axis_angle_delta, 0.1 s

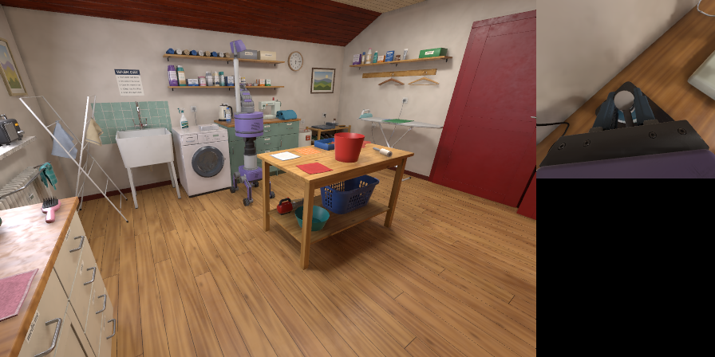R 832 -293 277, 59 -44 -68, -59 -80 0, 30. Base. Camera -2442 1221 553, 79 -48 -38, -52 -85 -1

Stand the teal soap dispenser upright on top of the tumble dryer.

position: -1.1 0.7 4.3; rotation: -0.87 -0.49 0.05 0.4; gripper: 1.5
base: 0.0 0.0 0.0
